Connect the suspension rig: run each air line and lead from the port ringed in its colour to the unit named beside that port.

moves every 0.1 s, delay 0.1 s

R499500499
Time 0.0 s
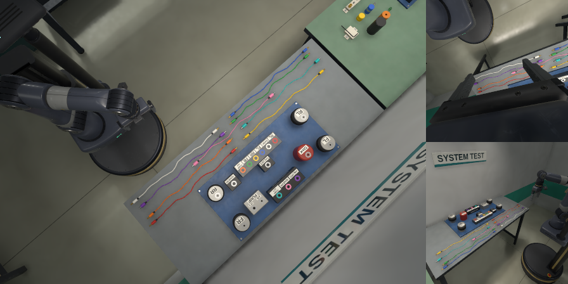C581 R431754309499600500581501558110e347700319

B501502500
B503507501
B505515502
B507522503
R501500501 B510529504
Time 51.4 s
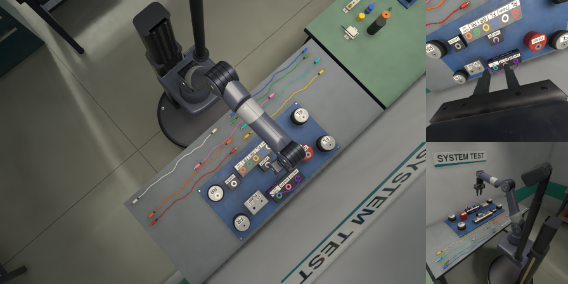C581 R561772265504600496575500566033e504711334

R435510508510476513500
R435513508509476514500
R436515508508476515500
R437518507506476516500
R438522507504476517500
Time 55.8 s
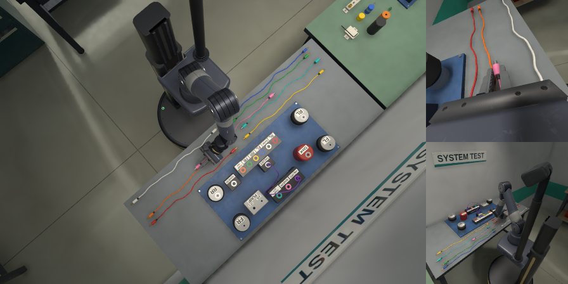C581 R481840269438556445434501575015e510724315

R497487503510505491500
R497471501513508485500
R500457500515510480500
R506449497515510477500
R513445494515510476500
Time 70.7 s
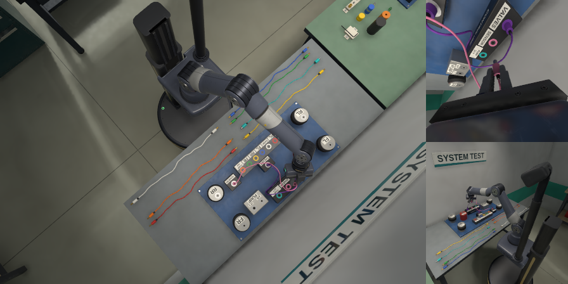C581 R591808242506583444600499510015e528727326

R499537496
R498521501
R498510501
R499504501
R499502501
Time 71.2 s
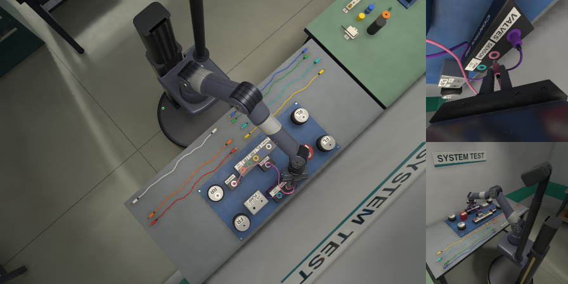C581 R592818241506583444599499510015e530731324

hold
R499500500
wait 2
R499502500
R500505499
R500507499
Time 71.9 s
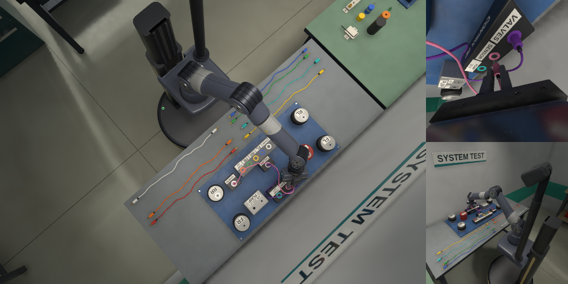C581 R592819241506583444599499510015e531732323

R499508500
R498508500
R499507500
R499507500
R499508500
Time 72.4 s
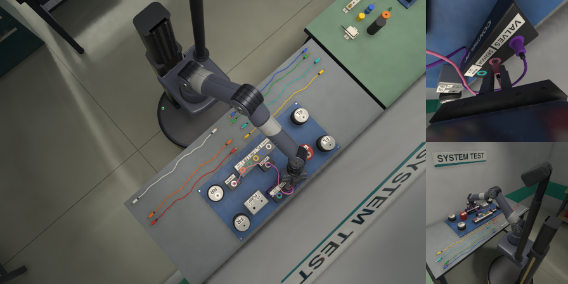C581 R592823241506583444599499510015e532734322

R499506500
hold
hold
R499509500
R499513499502500500500
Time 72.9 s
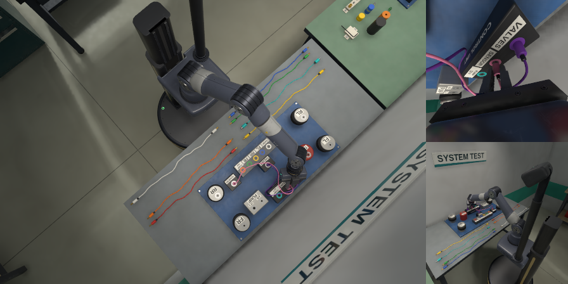C581 R592824241506582444599499510015e532734322

R499516499
R499518499503500500500
R499519499
R499521499503500501500
hold
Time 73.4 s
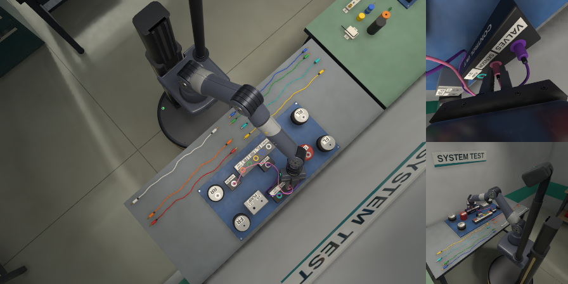C581 R592825241507582444599499510015e533735322

R499520499
R499515499503500500500
R499509500502500500500
R499503500501500500500
R499498500
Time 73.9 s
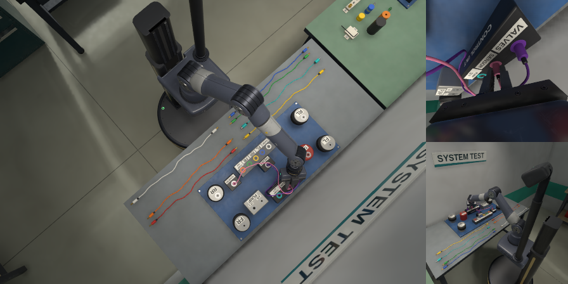C581 R592825241507582443599499510015e533735322

R499497500
R499497500500500500500
hold
hold
R499499501500500500500
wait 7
R499499500500500500511
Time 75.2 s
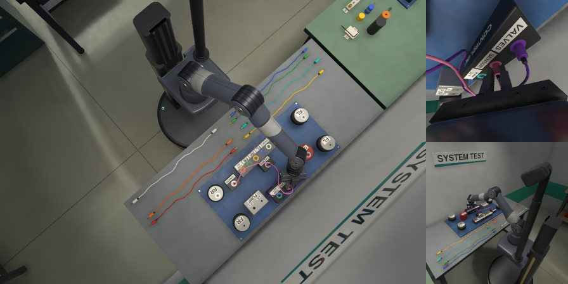C581 R592825241506583444599500510015e532734322

hold
hold
hold
R499498502500500500507
R498491505499500499500
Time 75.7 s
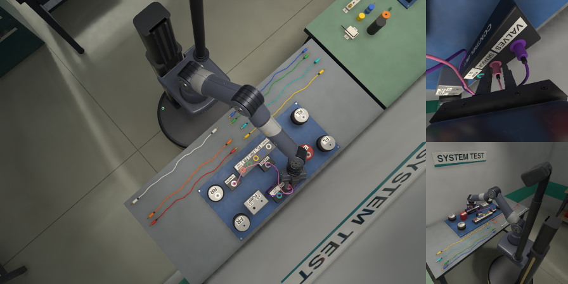C581 R592825241506583444599500510026e532735322

R497481510
R497467515
R497456517501499500500
R497445514504494501500
R498440510508489502500
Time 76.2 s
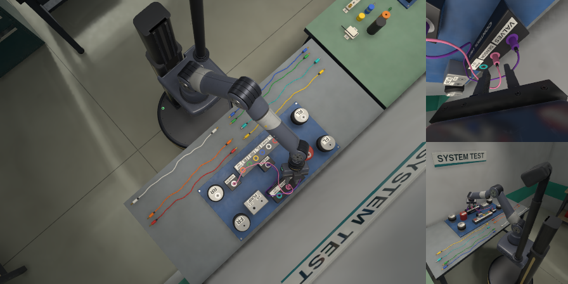C581 R591809247507583444599499512033e526724330

R498437506513482503500
R495440507516477505500
R488446517516475507500
R480455530516474508500
R473474542515475509500
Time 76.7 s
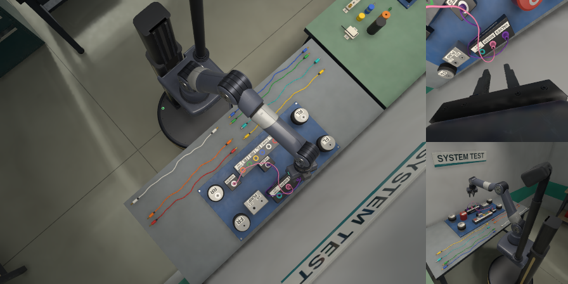C581 R589780252515594468590500543033e519719330

R468492549515475511500
R466506553514474514500
R466514552512475515500
R467519551511475515500
R467522550510475516500
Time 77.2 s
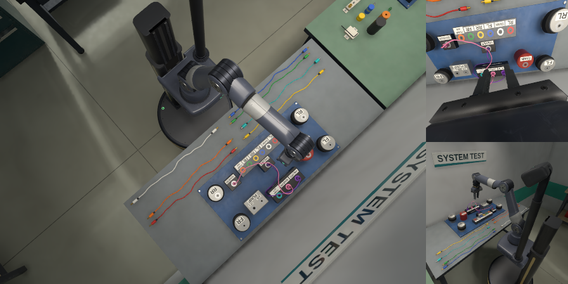C581 R573776278501600498560500580033e511712337

R468525550508475518500
R469526550506475518500
R472528549504475518500
R474532548502475519500
R480537546501475519500
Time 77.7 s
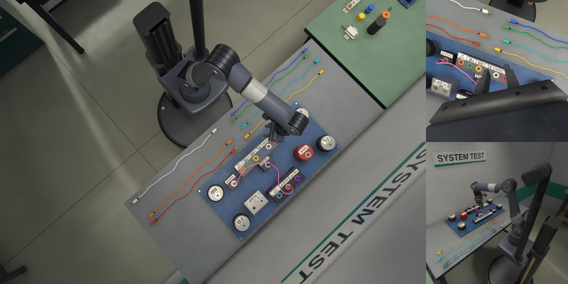C581 R556791308465594504512501599033e509707350

R485543543499475519500
R490550535498475518500
R492554525496476517500
R491555513494476517500
R489551504493476516500
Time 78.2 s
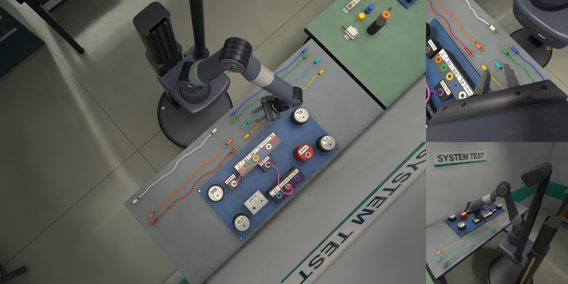C581 R549814325441578480469501595033e523713355

R489541497492477514500
R491528495492480511500
R495515497495487507500
R497506498498494503500
R498501499499498501500
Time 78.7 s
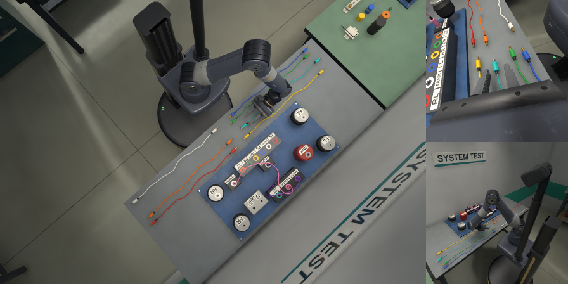C581 R545834325438558447435500576033e541725361

R499500500
hold
hold
R497501497500500500493
R496503494
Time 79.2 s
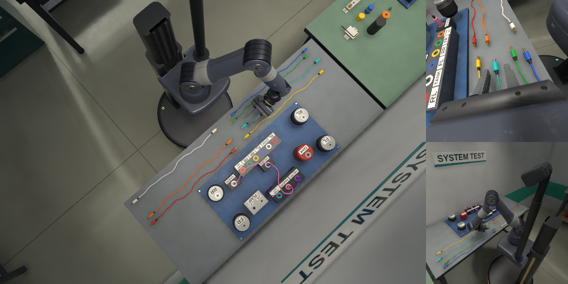C581 R545834325438557446434500575033e541726361

R494507491
R492510490500499500500
R492512490
R495513493
R497510496
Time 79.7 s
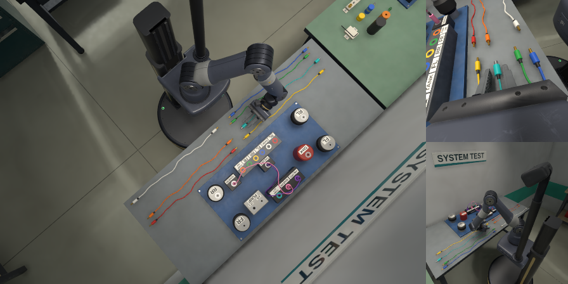C581 R542839320438557446434500575026e543728359

R499505499
R499502500
R499502500501500499500
R499502500501500499474
hold
hold
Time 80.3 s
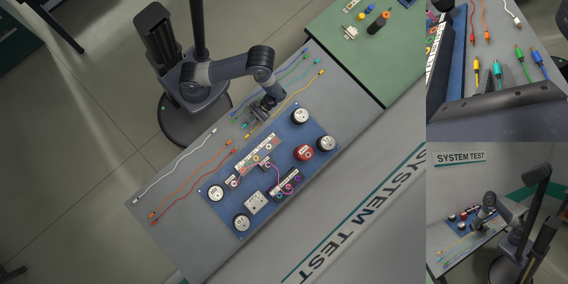C581 R541841320438557446434499575023e544730358

hold
hold
hold
R500493498501501497500
R500483498503502495500
R498466499505504494500
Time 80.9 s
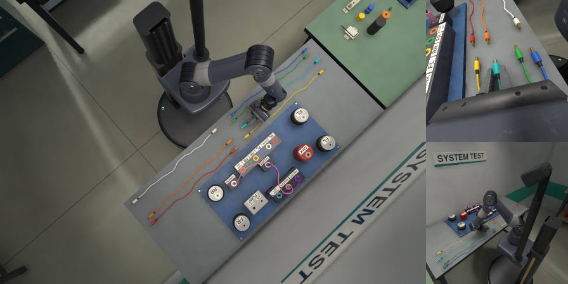C581 R542838320439560448435500576015e541726357

R498452500506505493500
R496443499507506492500
R493438497507506492500
R487437495506506491500
R482437493505506491500
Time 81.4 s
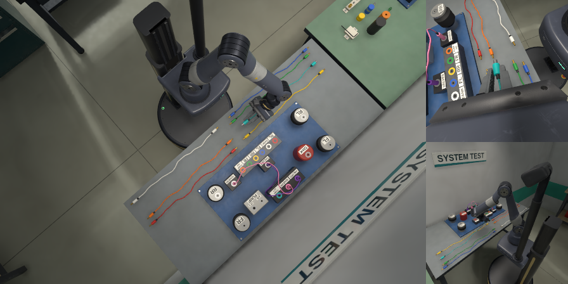C581 R540811319444573461442500582015e518710358

R475441490505506492500
R469445486506506492500
R461453482506506491500
R454460479505506491500
R448470477504506492500
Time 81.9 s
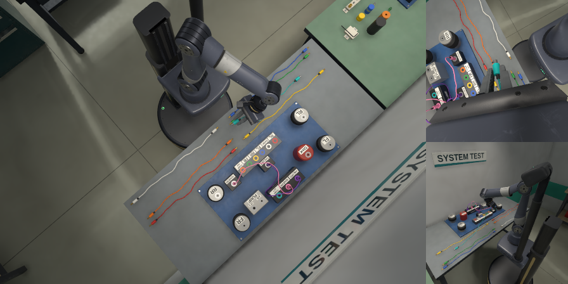C581 R521780311456587477453500588015e480700367

R445479475504506492500
R443488474504506491500
R441494473504506491500
R442500473503506491500
R442505472503506491500
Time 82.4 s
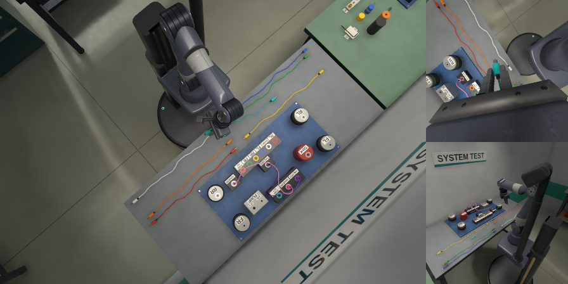C581 R493774299469594488462500593015e472700378

R443508469503506491500
R445510464503506491500
R452513457503506491500
R462516452503506491500
R482520446502506491500
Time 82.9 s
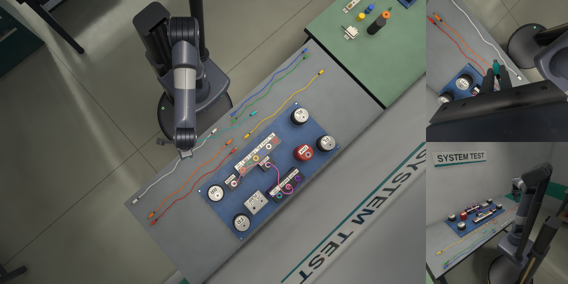C581 R466778280486599496473500596015e478700368

R505521443502506490500
R526521447502506490500
R541519455502506490500
R550517462501506489500
R555516466501506489500
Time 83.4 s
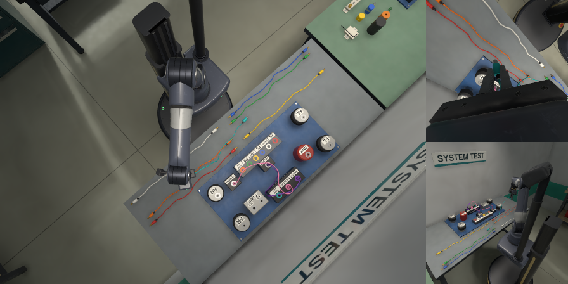C581 R478789252506600501485500599015e477707333

R557515469501506489500
R558515471501506489500
R559515472501506488500
R560515473501506488500
R559516473501506489500
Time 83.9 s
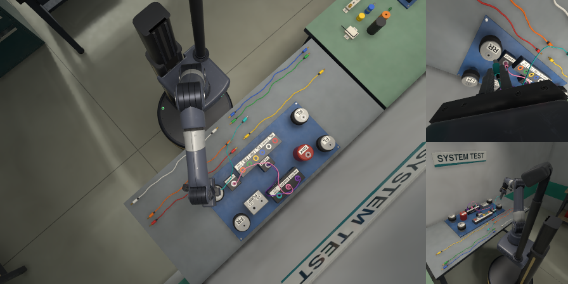C581 R507796236526596501496500600015e484716317

R560517473500506489500
R559518474500506489500
R557519475500507489500
R554522476499507489500
R550524479499506488500
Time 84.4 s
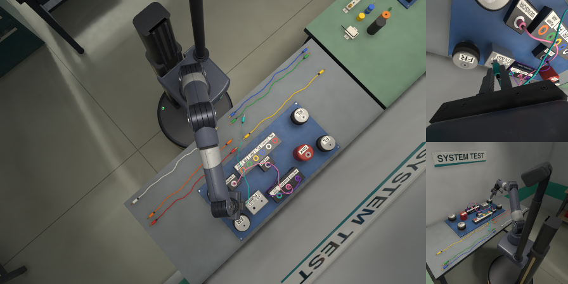C581 R534803223543590497507500600015e491726305

R536525485499506489500
R521523492499506491500
R511517497499504494500
R504509500500502497500
R501504501
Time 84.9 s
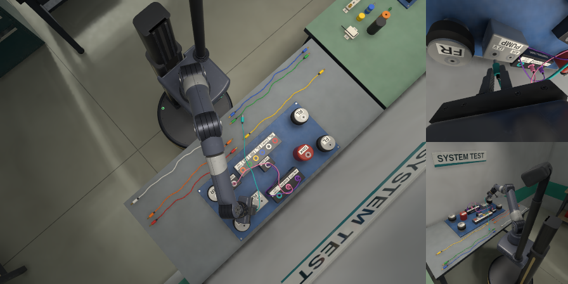C581 R548814216556583491516500599015e496735298

R500503501500500499500
hold
hold
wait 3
R500499502
hold
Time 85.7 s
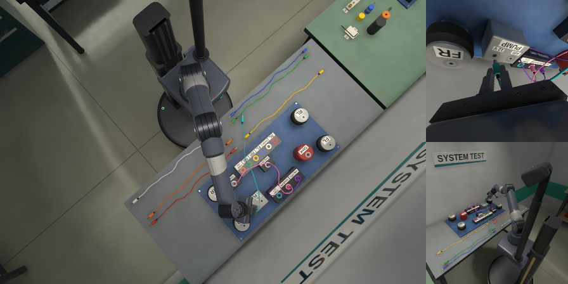C581 R548815216556582491516500599015e496735298

hold
hold
R500502501
R501506502
R501508502
R500508501
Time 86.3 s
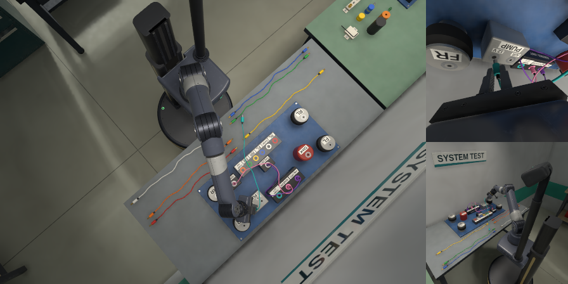C581 R549817217556582491516500599015e496736298

R499507500
R499507500
R500507501
R500508502
hold
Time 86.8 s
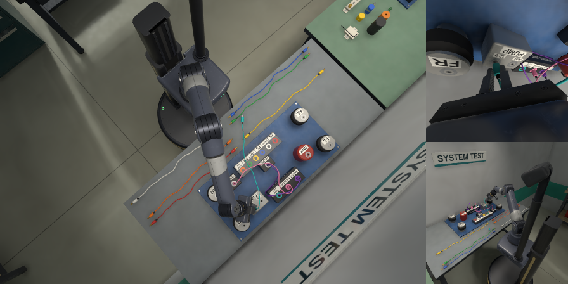C581 R549820217557582490516501599015e497737297

hold
R500509501501500502500
R500513501
R500516501501500502500
R500519501501500503500
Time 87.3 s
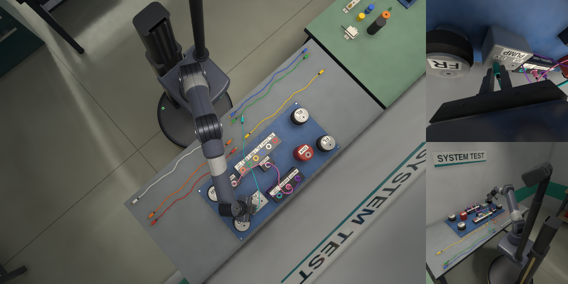C581 R549822217556582490516501599015e497738297

R501518501
R501520501
hold
hold
R500514502502500503500
R500508502502500502500
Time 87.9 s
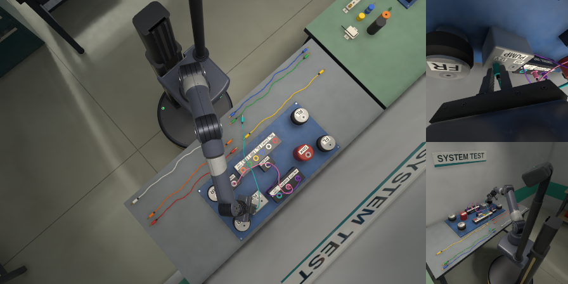C581 R549822217557582490516501599015e497738296

R500502502501500501500
R500497502501500500500
R500496502
hold
hold
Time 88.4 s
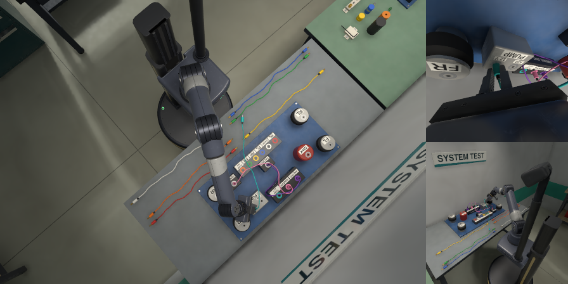C581 R549822217556582491516500599015e497738297

R499499501500500500500
hold
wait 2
R499499502500500500511
hold
R500499501
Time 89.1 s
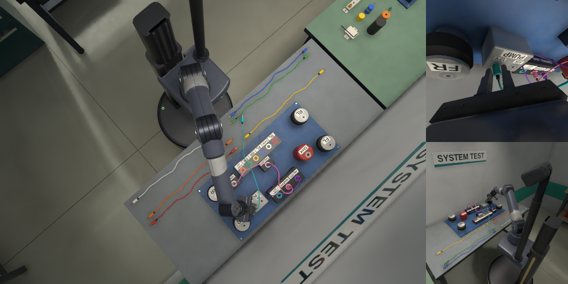C581 R548822217556582491516500599026e497738297

hold
R498496501500500500507
R494488502
R488478503
R483466504
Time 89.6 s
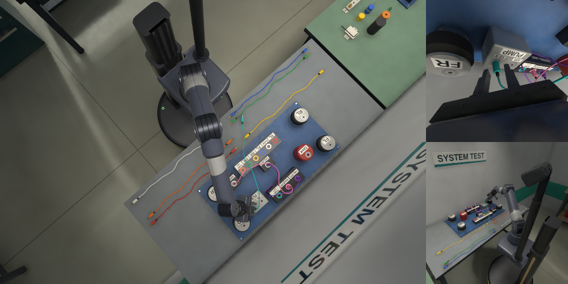C581 R547819217556582491516500599033e496736297

R482453504500501501500
R486444503501504504500
R491442509502508508500
R497449525504512513500
R500461542505514516500
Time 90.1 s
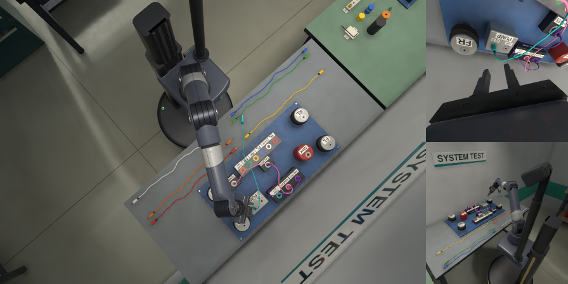C581 R540790222545588488527500596033e493722310

R501474554506516518500
R500485560507516517500
R500492563509516516500
R499496564510516516500
R499499564511516516500
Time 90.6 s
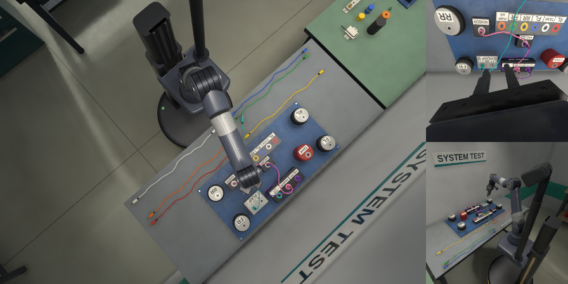C581 R540781250515598491552500585033e495710329

R500502564512516515500
R500504563513516514500
R500507564514516513500
R500512562514515512500
R500517562515516512500
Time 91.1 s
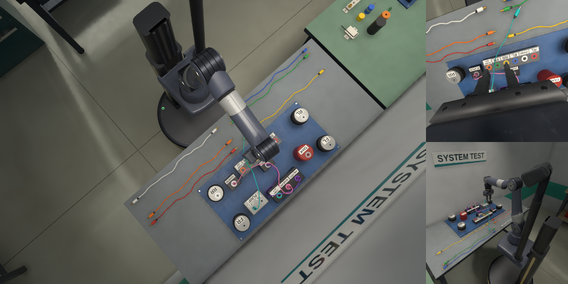C581 R540783284489599512575500566033e497706342

R500523559516516511500
R500531554517516509500
R500540550518516508500
R501547543518516507500
R501554534519516506500
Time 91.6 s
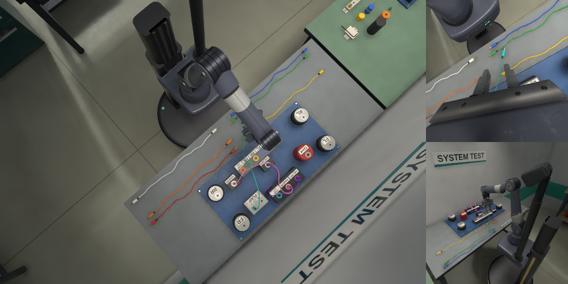C581 R541799313480588544591501541033e501706343

R500557524519517505500
R499556514518517504500
R499550508517516503500
R499541504516515502500
R500527501513512501500
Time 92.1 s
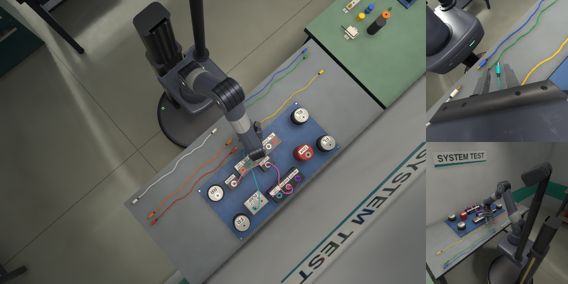C581 R541829323493564577600500509033e515724319

R499514501508507500500
R499505501504503500500
hold
hold
hold
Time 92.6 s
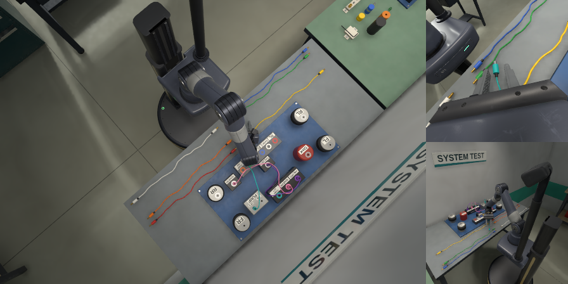C581 R541834324498557582600500502033e516729313

hold
hold
R499500500
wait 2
R498501502500501500492
R497503505500502500500
R496507508500503499500
R495511509499503499500
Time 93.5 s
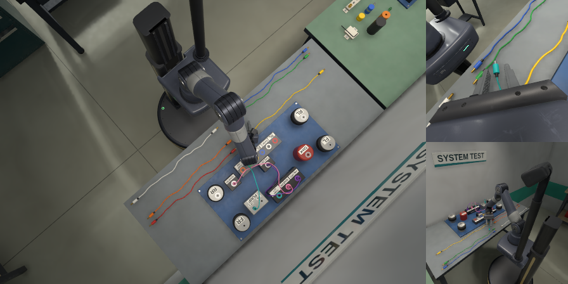C581 R540834324499557582600500500033e516729313

R495514508499504500500
R497514505500504500500
R498510503
R499505501
hold
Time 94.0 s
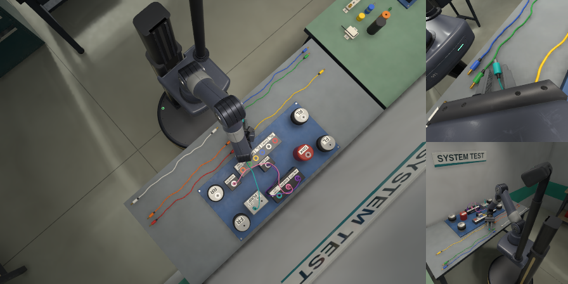C581 R539841328505557582600500494025e516731311

R500501501499500500475
hold
hold
hold
hold
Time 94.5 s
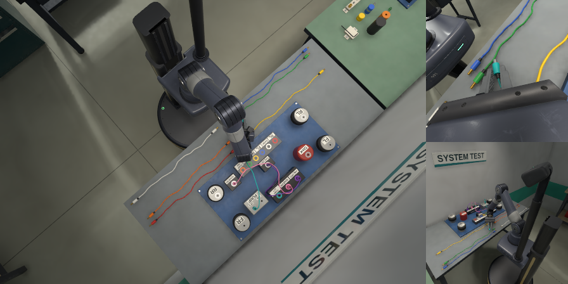C581 R538841328504557582600500494015e516731311

hold
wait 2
R500493500496500500500
R500483500492500500500
R499466501489500500500
R499453501486500501500
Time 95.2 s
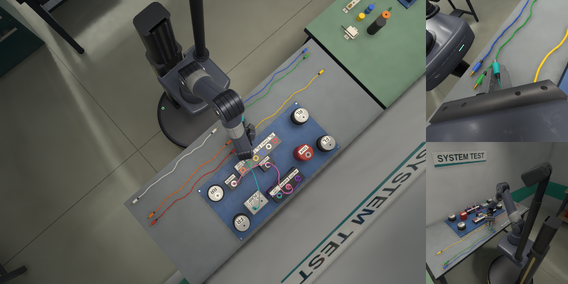C581 R539833328504566575600500494015e512722319

R499444498484500501500
R499439495484500501500
R499438488484500501500
R500441480484500501500
R501448468484500501500
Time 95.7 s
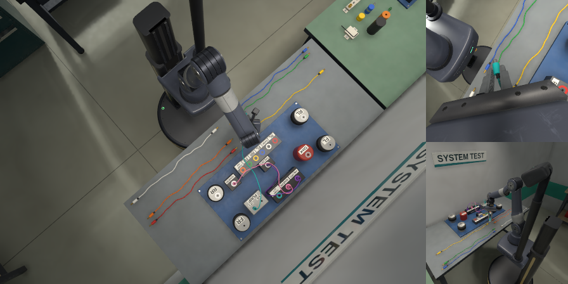C581 R539805324503584554600500494015e497705343

R503455457483500501500
R508465449483501501500
R514472445483501501500
R519479445484500501500
R523483446484500501500
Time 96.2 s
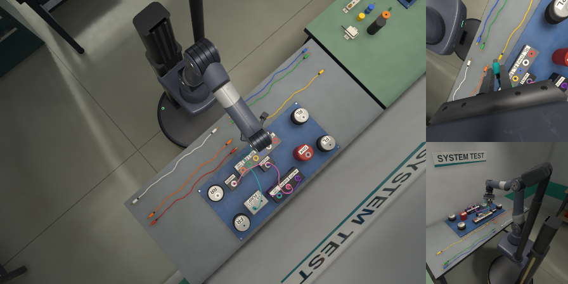C581 R543784298502597526600500493015e493703349

R526485446483500501500
R529486445483500501500
R530488446483500501500
R530489446483500501500
R530489446483500501500
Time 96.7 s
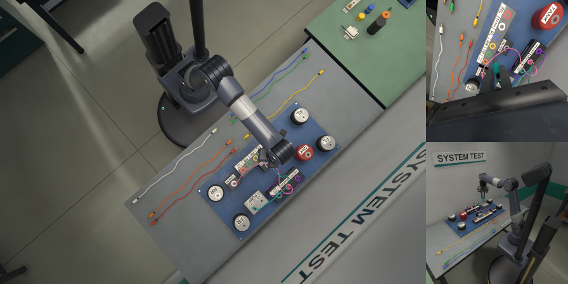C581 R560776266499600492600500493015e506711335

R530491447483500501500
R531498447482500501500
R530508447482500501500
R527525453482500501500
R522541462483500500500
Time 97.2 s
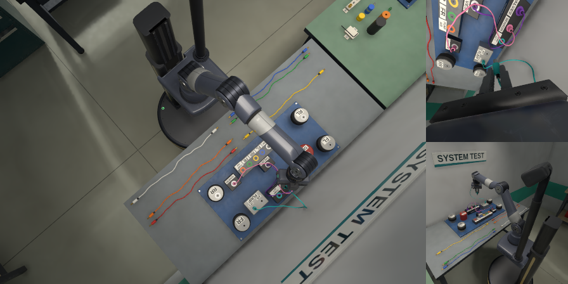C581 R574775240497593465600501493015e518721325

R514554475484500500500
R507560486485500501500
R503561496490500501500
R500558500495500500500
R499547500
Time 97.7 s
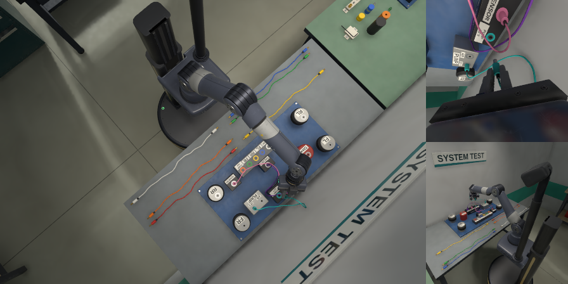C581 R580808231496582443600500492015e526730321

R499533501
R499519501
R499509501
R499503501
R499501501
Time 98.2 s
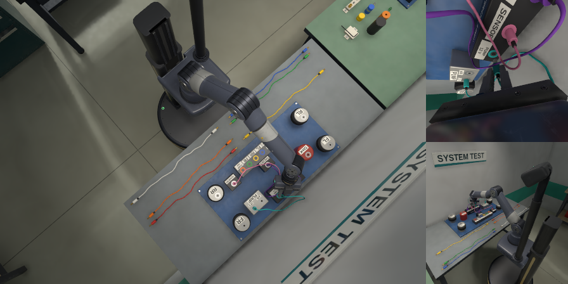C581 R580818231496582443600500493015e528733319

hold
R499500500
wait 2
R498503500
R498507500
R499509500
